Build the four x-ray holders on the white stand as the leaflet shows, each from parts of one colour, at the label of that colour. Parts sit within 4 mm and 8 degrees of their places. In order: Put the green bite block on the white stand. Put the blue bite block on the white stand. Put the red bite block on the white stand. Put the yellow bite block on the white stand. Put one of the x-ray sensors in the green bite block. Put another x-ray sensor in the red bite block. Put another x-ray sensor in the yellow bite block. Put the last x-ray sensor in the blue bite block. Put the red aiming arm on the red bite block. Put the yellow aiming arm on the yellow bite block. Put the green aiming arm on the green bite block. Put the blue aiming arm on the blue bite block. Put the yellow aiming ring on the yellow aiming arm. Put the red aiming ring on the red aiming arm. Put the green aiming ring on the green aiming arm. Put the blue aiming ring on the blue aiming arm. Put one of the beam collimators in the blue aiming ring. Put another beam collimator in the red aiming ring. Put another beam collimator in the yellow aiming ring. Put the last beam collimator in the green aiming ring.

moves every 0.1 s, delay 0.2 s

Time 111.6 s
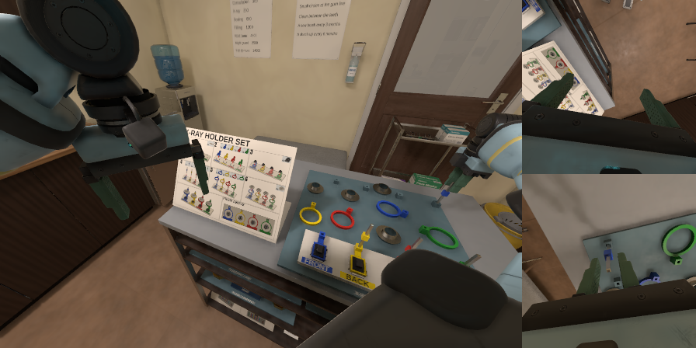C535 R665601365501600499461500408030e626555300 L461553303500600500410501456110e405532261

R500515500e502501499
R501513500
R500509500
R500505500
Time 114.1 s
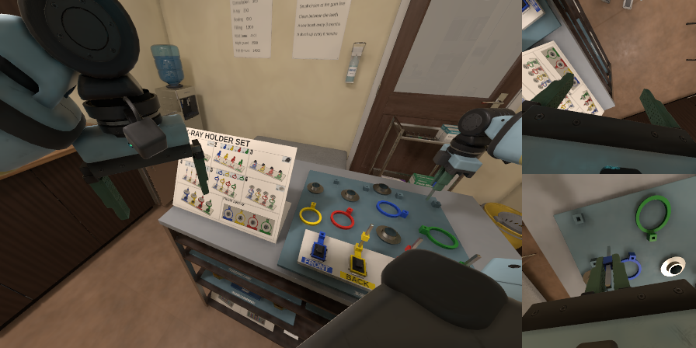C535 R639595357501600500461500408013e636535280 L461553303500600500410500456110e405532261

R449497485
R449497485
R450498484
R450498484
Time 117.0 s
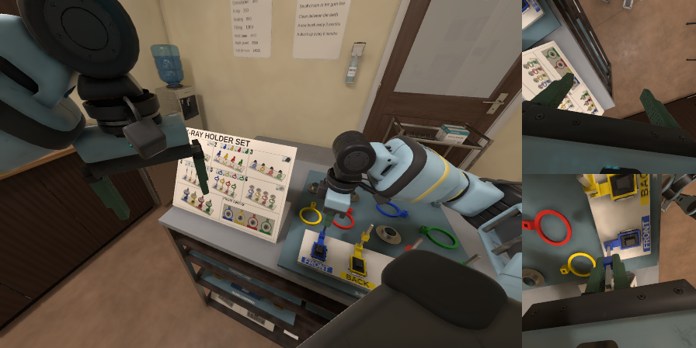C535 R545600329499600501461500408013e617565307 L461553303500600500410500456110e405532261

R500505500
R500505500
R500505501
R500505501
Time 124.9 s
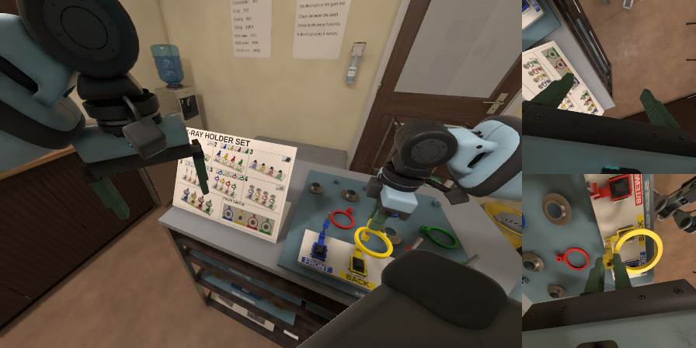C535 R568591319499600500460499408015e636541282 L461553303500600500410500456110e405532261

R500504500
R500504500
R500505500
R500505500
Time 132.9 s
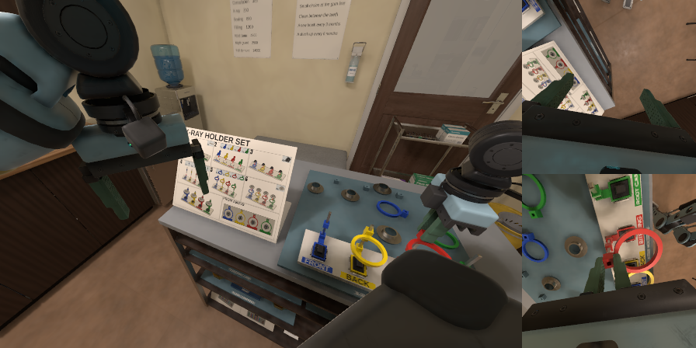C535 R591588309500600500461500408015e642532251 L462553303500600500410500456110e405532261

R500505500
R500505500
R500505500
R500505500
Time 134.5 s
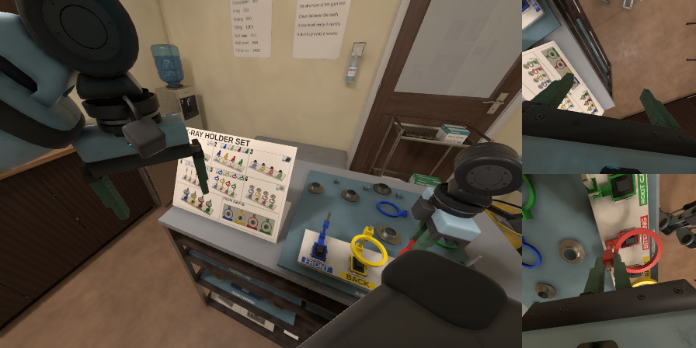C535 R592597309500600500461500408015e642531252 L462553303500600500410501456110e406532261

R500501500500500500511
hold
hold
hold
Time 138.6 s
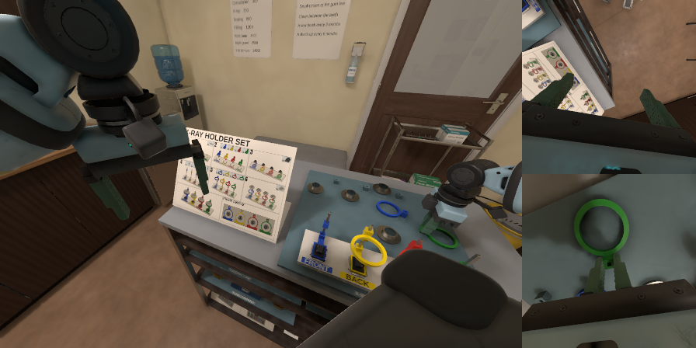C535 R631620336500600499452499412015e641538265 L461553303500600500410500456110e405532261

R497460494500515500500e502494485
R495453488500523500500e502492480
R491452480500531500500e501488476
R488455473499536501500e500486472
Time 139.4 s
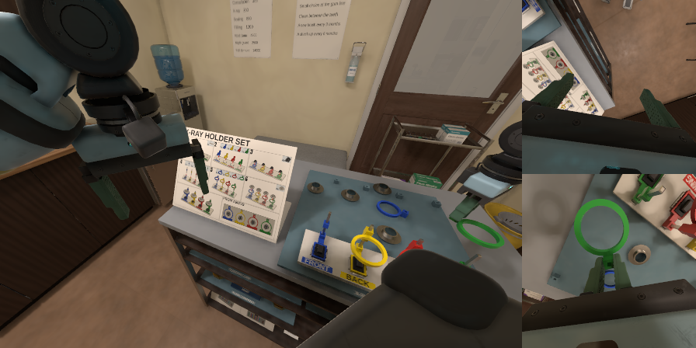C535 R624586320500600501403501476015e641528245 L462553303500600500410500456110e405532261

R482490458499536501500
R484500463500528501500
R489509476500518501500
R495513489500509500500
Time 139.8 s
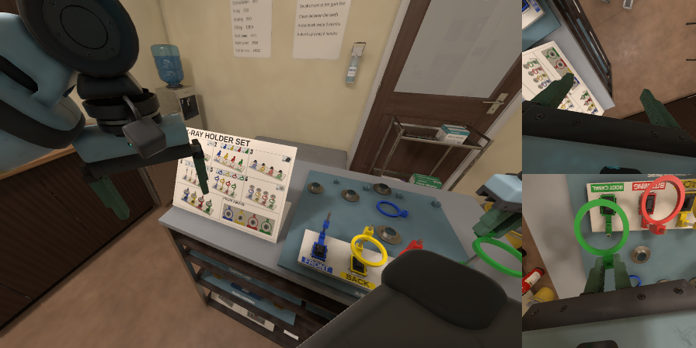C535 R616581302500600501405500530015e637522227 L462553303500600500410500456110e405532261

R498509497499504500500
hold
hold
R500500499
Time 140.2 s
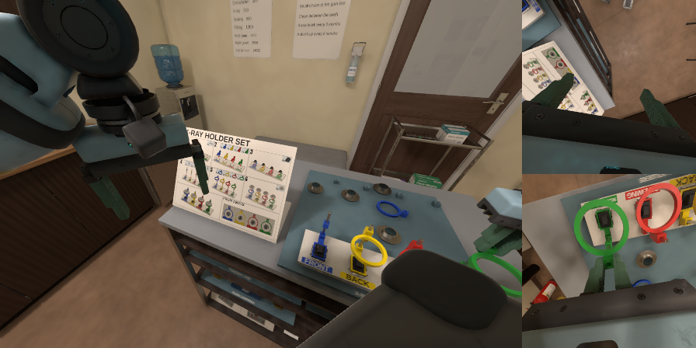C535 R614585299500600500408500538015e636522225 L462553303500600500410500456110e405532261

hold
R500502500
R500504500
R500505500
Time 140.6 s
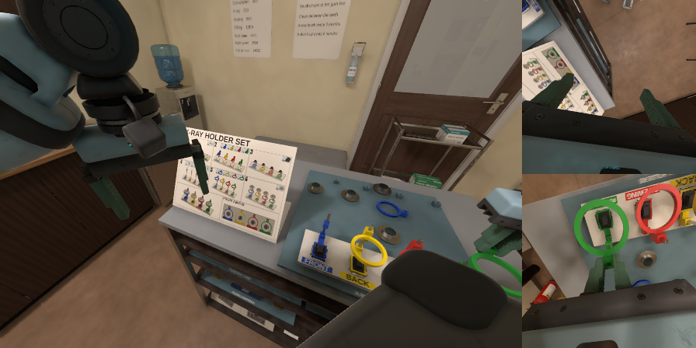C535 R614585299500600500408500538015e636522225 L462553303500600500410500456110e405532261

R500505500
R500505500
R500505500
R500505500
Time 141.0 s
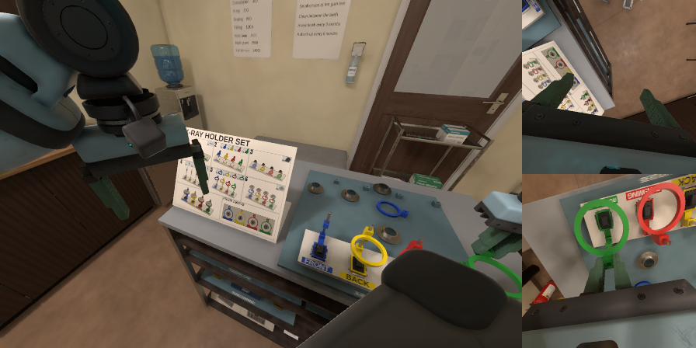C535 R614587299500600500408500538015e636522225 L461553303500600500410500456110e405532261

R500505500
R500505500
R500505500
R500505500
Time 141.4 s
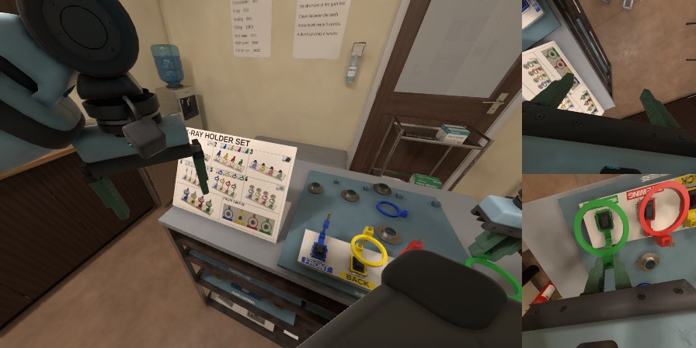C535 R614590299500600500408500538015e636522226 L461553303500600500410500456110e405532261

R500505500
R500505500
R500505500e502505500
R500505500
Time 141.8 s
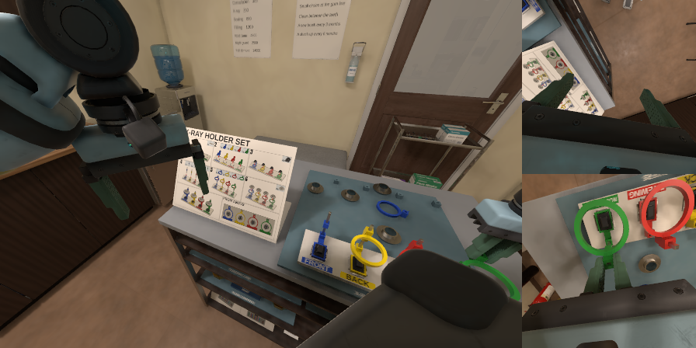C535 R614592299500600500408500538015e637523226 L461553303500600500410500456110e405532261

R500505500
R500505500
R500505500
R500505500
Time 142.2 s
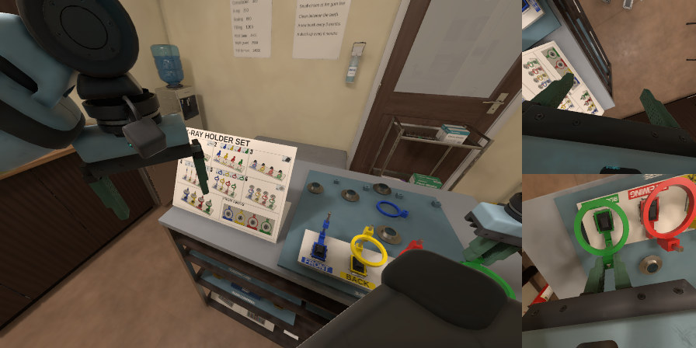C535 R614594299500600500407500538015e637524227 L461553303500600500410500456110e405532261

R500505500
R500505500
R500505500
hold
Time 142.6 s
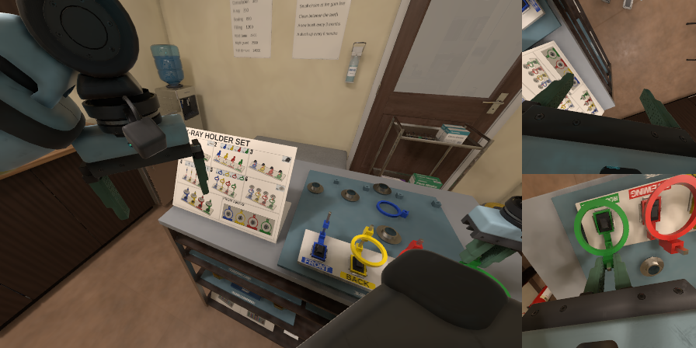C535 R614597299500600500407500538015e637524227 L461553303500600500410500456110e405532261

hold
hold
R500502500500499500511
hold
R500502500500500500500
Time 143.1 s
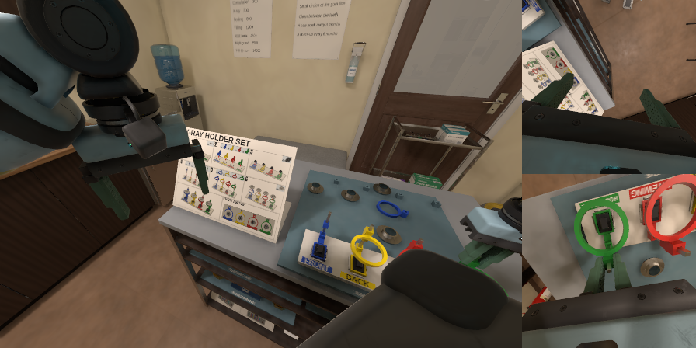C535 R614597299500600500407500538015e638524227 L462553303500600500410501456110e405532261

R500500500
R500493500
R500481500
R502474506500501500500
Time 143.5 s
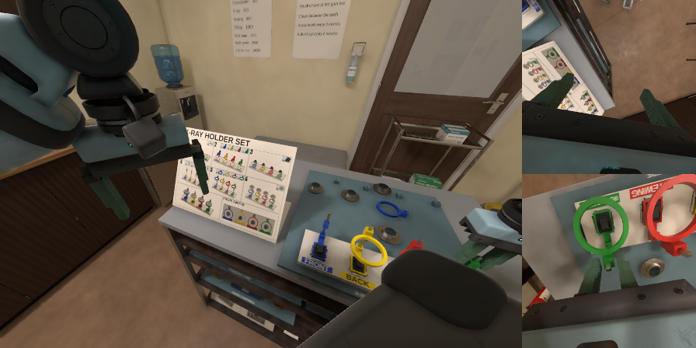C535 R614597299500600500407500537026e637524227 L461553303500600500410500456110e405532261

R504474518500502500500
R506484532500504500506e507502529
R509499542500507500500
R510510547500508500500
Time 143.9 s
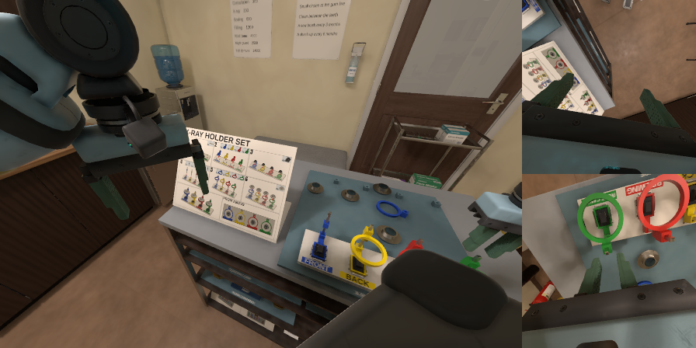C535 R616587304500600501408500540027e638523233 L462553303500600500410501456110e406532261

R510516548500508500500
R510520547500509500500
R510523545501509500500
R509526543501508500500
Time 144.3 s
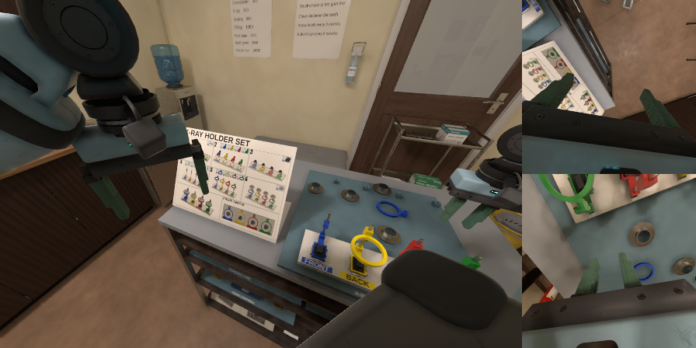C535 R620591325500600500414500550032e641527254 L462553303500600500410500456110e405532261

R509529541500507499500
R508530538501506499500
R506529531501505499500
R505525523501504499500
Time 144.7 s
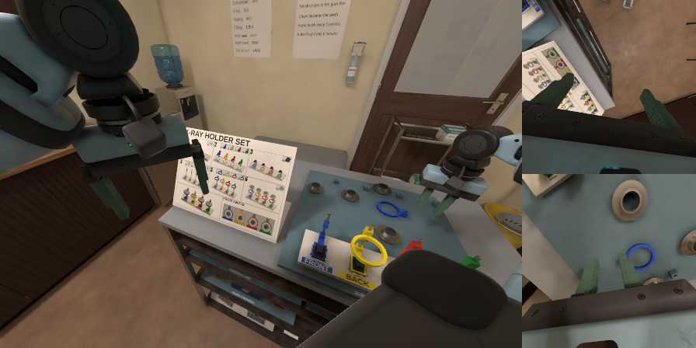C535 R624603343500600500420500560032e639535271 L462553303500600500410500456110e405532261

R504519517501502500500
R502512510
R501505503
R501501500
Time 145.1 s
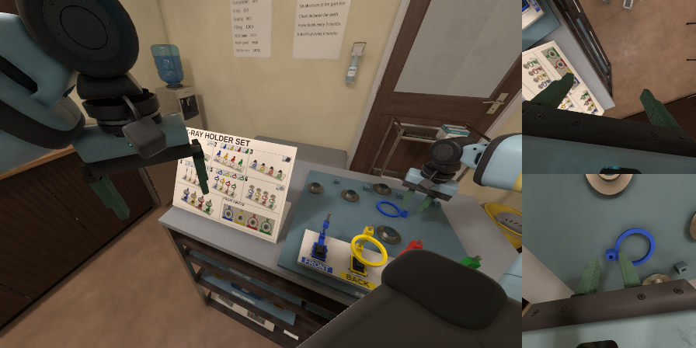C535 R626613353500600500423500564032e637540279 L461553303500600500410500456110e405532261

hold
hold
R500504500500501499500
R500508500
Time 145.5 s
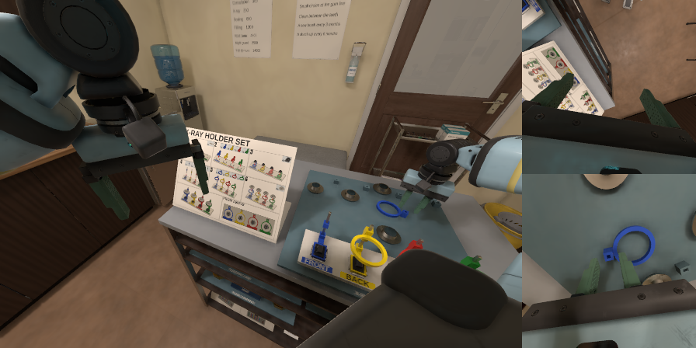C535 R626614353500600501423500564032e637540279 L461553303500600500410500456110e405532261

R500511500
R501512500
R500510500
R500507500
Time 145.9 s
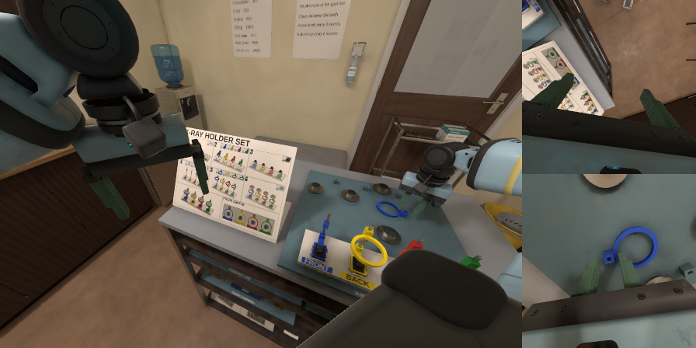C535 R627618353501600500424501565032e637541280 L461553303500600500410500456110e405532261

R500504500
hold
hold
R500500500500500500476
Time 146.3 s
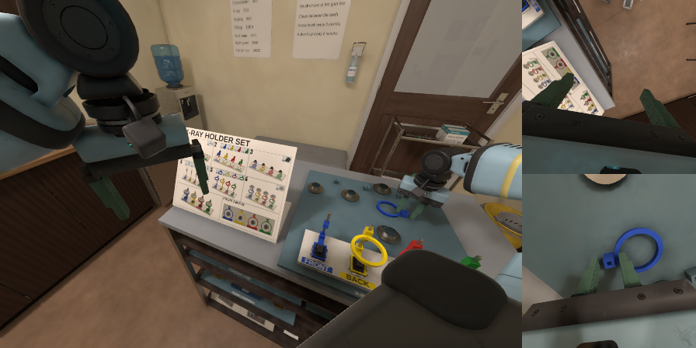C535 R627620353501600501424500565032e637541280 L462553303500600500410500456110e405532261

hold
hold
hold
hold
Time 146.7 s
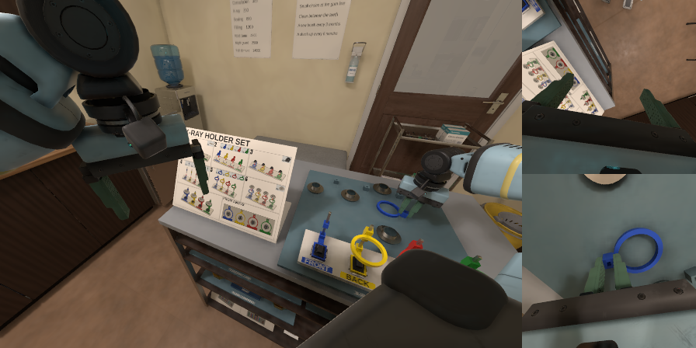C535 R627620353501600501424500565015e637541280 L462553303500600500410500456110e405532261

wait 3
R498488499500498500500
R496474499500495500500
R488464496500488500500e503496492
R478460493500482500500e503497492
R468462490500477500500
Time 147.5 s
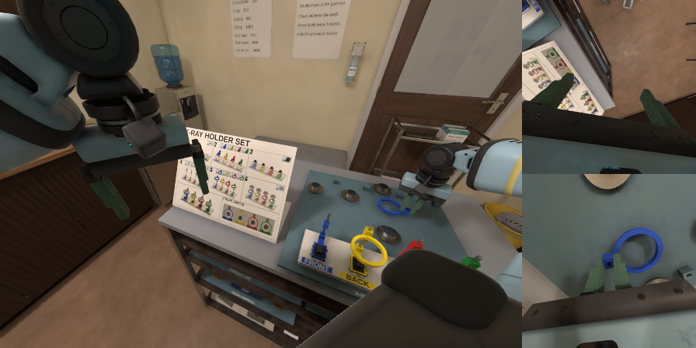C535 R625613352501600501420501560015e638540278 L461553303500600500410500456110e405532261

R461468488499473500500
R457472487499470500500
R455477486499468500500
R453480486500466501500
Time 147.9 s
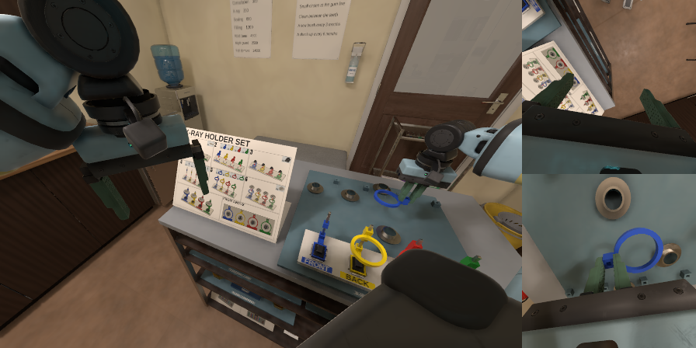C535 R610597348501600501403501526015e638539277 L461553303500600500410500456110e405532261

R451483486500464501500
R451485485499464500500
R451487485499465500500
R451489485499466501500
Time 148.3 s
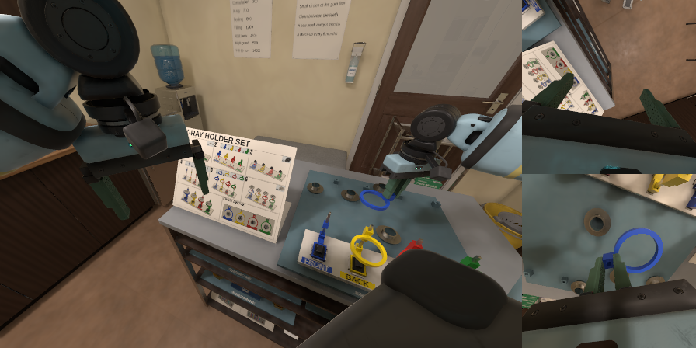C535 R589588342500600501404501473015e636542283 L461553303500600500410500456110e405532261

R450491485500466501500
R449493485500468500500
R451495485499471500500e472519537
R455498487499476500500
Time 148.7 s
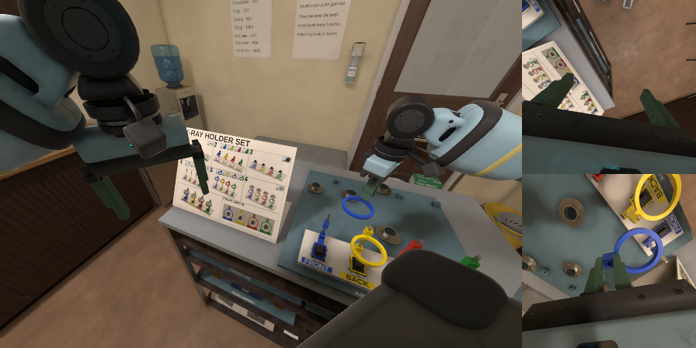C535 R566584335500600501430500428015e627551297 L461553303500600500410500456110e405532261

R462501489500482500500
R474506492500488500500
R486509496500494500500
R494506498500498501500
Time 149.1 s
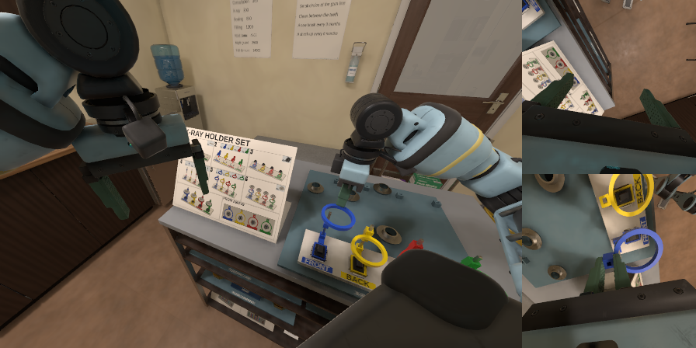C535 R548583330500600500458500409015e616556309 L462553303500600500410500456110e406532261

hold
hold
hold
R500501500
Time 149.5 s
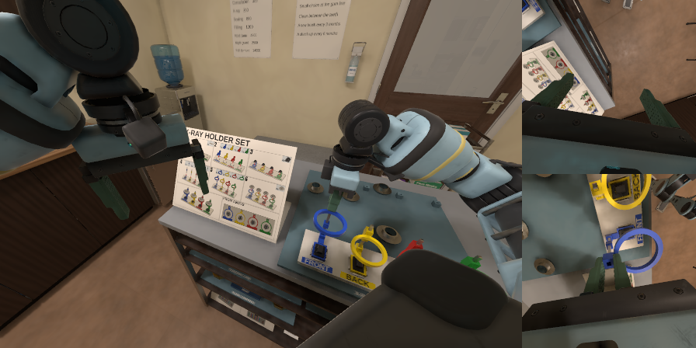C535 R545585329499600500461500408015e615557310 L462553303500600500410500456110e405532261

R500502500
R499504500500501500500
R499505500
R500505499
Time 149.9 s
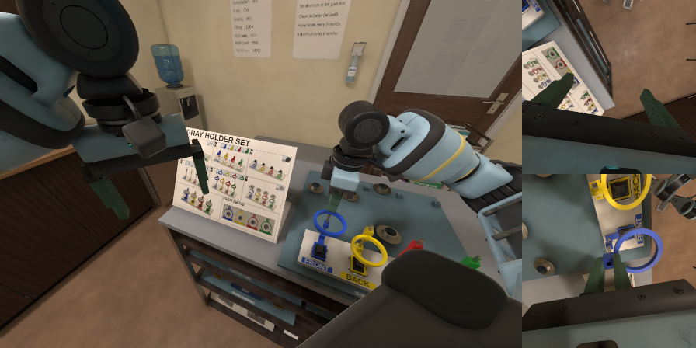C535 R545586329499600500461500408015e615557310 L462553303500600500410500456110e405532261

R501505500
R500505500
R500505500
R500505500
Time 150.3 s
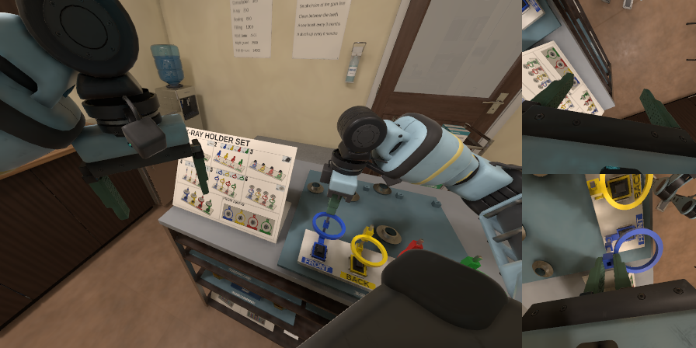C535 R545588329499600500461500408015e616558309 L462553303500600500410500456110e405532261

R500505500
R500505500
R500505500
R500505500
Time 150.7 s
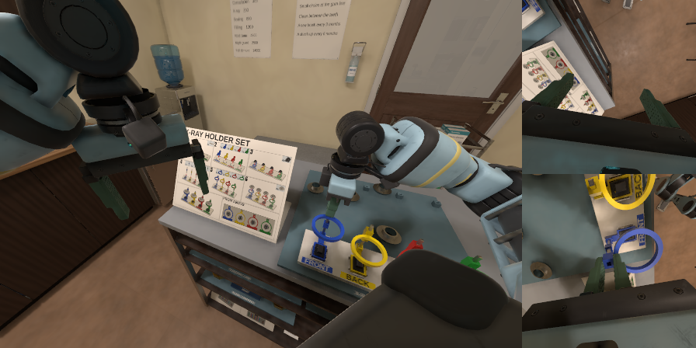C535 R545591329499600500461500408015e616558309 L462553303500600500410500456110e405532261

R500505500
R500505500
R500505500
R500505500
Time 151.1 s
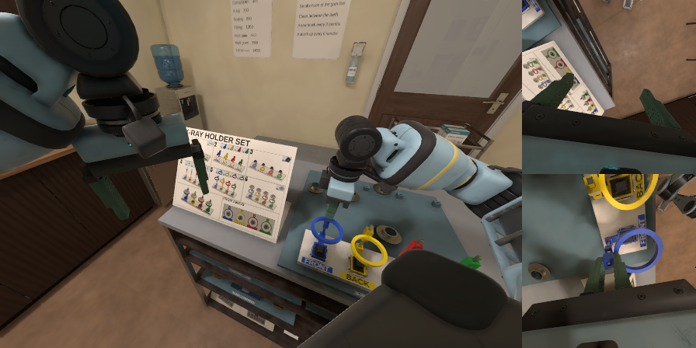C535 R545593329499600500461500408015e617559308 L462553303500600500410500456110e405532261

R500505500
R500505500
R500505500
R500505500
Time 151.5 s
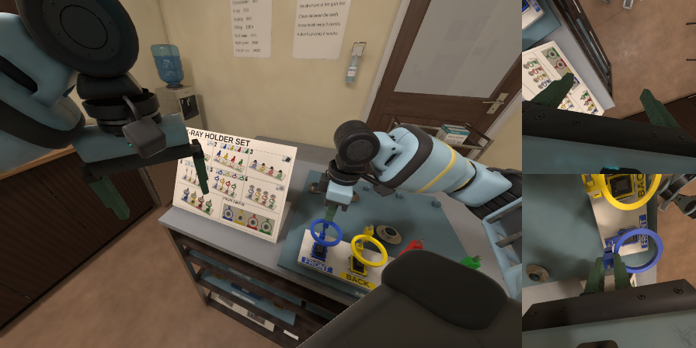C535 R545595329500600500461500408015e617559308 L462553303500600500410500456110e405532261

R500505500
R500505500
hold
hold
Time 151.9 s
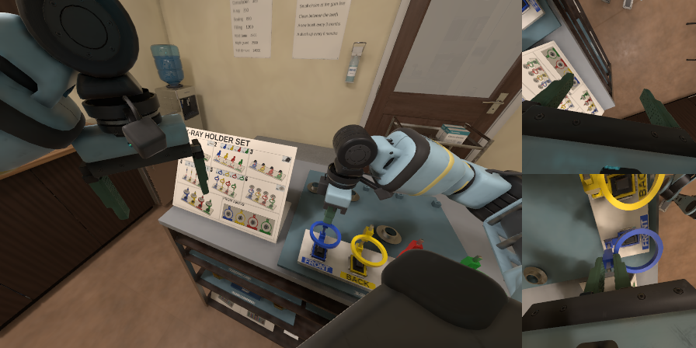C535 R545597329499600500461500408015e617560308 L462553303500600500410500456110e405532261

hold
R500500500
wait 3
R500500500500500500511
hold
hold
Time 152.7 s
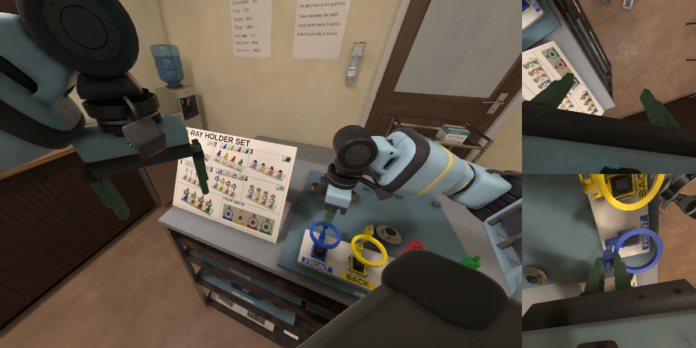C535 R545597329499600500461500408015e617560307 L462553303500600500410500456110e405532261

hold
R500496500
R500485500
R504476504
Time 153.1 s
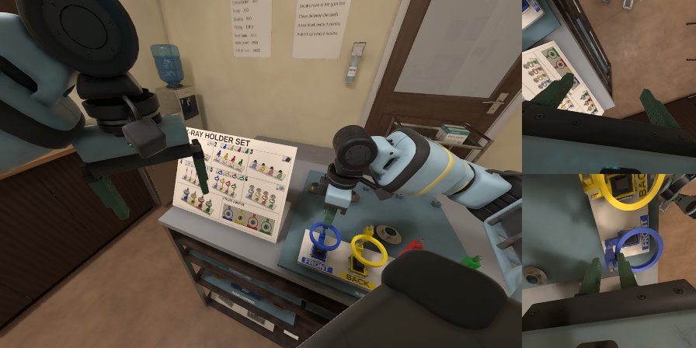C535 R545597329500600500461500408026e617560308 L462553303500600500410500456110e405532261

R514475511
R526481517499500500529
R538495519
R545508516
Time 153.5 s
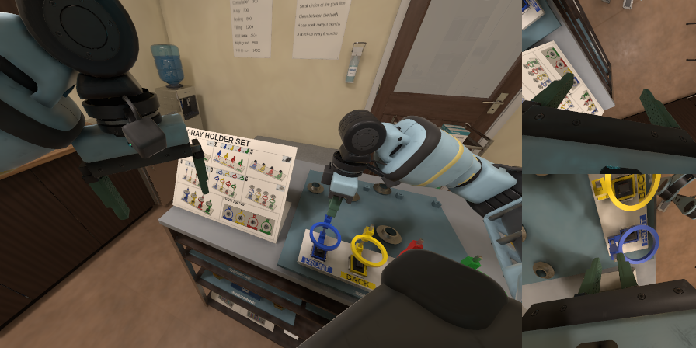C535 R550587332499600500461500408027e620556306 L462553303501600500410501456110e406532261

R548515510
R548518503
R546521497
R545524494
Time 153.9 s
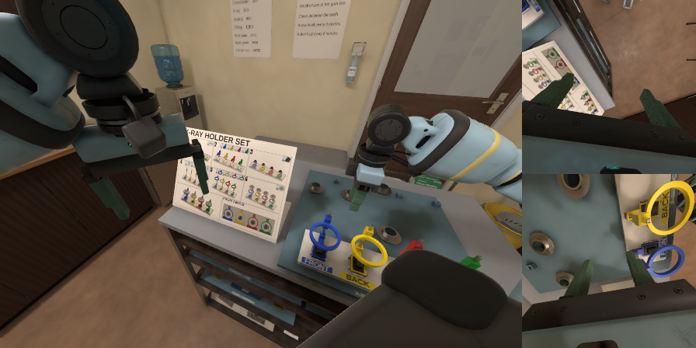C535 R569591338499600499461499408055e632547290 L462553303501600500410501456110e405532261

R543527492500499499500e514478465
R540529492
R534529494
R527526495
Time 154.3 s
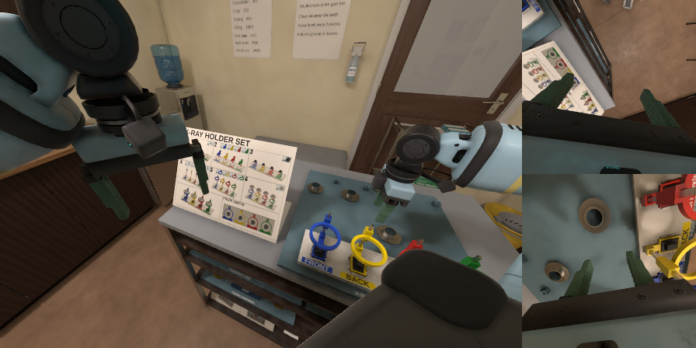C535 R589602335500600499462499408055e638537275 L462553303501600500410501456110e405532261

R518521498
R511514500
R505506500
hold
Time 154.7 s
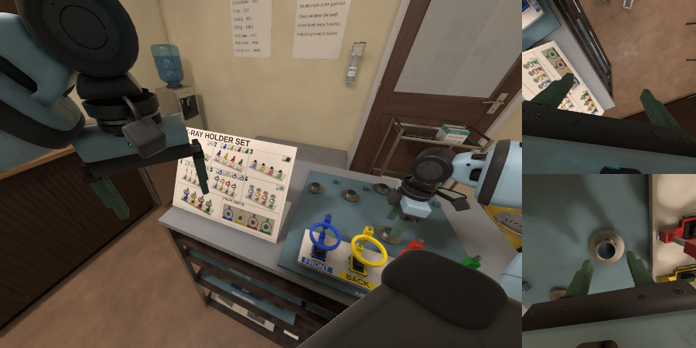C535 R600613333500600499462499408055e639534272 L462553303501600500410501456110e405532261

hold
R500504500
R500508500501500501500
R500511500
